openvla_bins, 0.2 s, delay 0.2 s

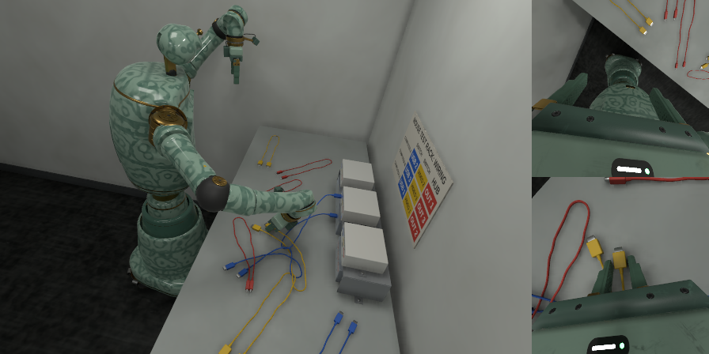R 23 179 1056, -44 47 76, 64 -42 64, 27. L -128 -419 1199, -7 80 60, 18 60 -78, 110. Base. Camera 793, 7 -79 -60

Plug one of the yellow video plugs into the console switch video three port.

126 126 129 128 128 128 62 128 128 128 128 128 128 255 128 128 128
